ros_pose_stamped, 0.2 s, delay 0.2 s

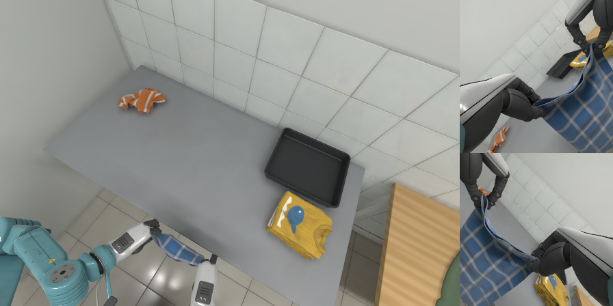R 548 -85 1025, 35 9 -93, 90 23 36, 0, tips 16 37 125, 21 50 125, 4 47 125. L 548 93 1027, 37 -9 -93, -90 22 -38, 0, tips 16 -37 125, 22 -53 126, 5 -50 127. Base. Camera 549 -97 1692, 45 16 -88, 45 -89 7
right_pose: {position: {x: 0.5477, y: -0.0850, z: 1.0253}, orientation: {x: 0.602, y: 0.776, z: 0.148, w: 0.112}}
right_gripper: {position: 0.0000}
right_thumb: {thumb_x: 0.0157, thumb_y: 0.0368, thumb_z: 0.1248}
right_index: {index_x: 0.0209, index_y: 0.0496, index_z: 0.1254}
right_middle: {middle_x: 0.0041, middle_y: 0.0465, middle_z: 0.1254}
left_pose: {position: {x: 0.5484, y: 0.0929, z: 1.0273}, orientation: {x: -0.606, y: 0.772, z: -0.151, w: 0.118}}
left_gripper: {position: 0.0000}
left_thumb: {thumb_x: 0.0156, thumb_y: -0.0374, thumb_z: 0.1255}
left_index: {index_x: 0.0217, index_y: -0.0525, index_z: 0.1258}
left_middle: {middle_x: 0.0046, middle_y: -0.0504, middle_z: 0.1271}
base: {forward: 0.0000, left: 0.0000, turn_left: 0.000}

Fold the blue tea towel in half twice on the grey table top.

right_pose: {position: {x: 0.5502, y: -0.0851, z: 1.0253}, orientation: {x: 0.602, y: 0.776, z: 0.147, w: 0.112}}
right_thumb: {thumb_x: 0.0176, thumb_y: 0.0569, thumb_z: 0.1171}
right_index: {index_x: 0.0193, index_y: 0.0355, index_z: 0.1194}
right_middle: {middle_x: 0.0048, middle_y: 0.0404, middle_z: 0.1220}
left_pose: {position: {x: 0.5509, y: 0.0928, z: 1.0273}, orientation: {x: -0.606, y: 0.772, z: -0.151, w: 0.118}}
left_thumb: {thumb_x: 0.0158, thumb_y: -0.0505, thumb_z: 0.1215}
left_index: {index_x: 0.0208, index_y: -0.0452, index_z: 0.1230}
left_middle: {middle_x: 0.0048, middle_y: -0.0438, middle_z: 0.1239}
base: {forward: -0.0001, left: 0.0000, turn_left: 0.000}
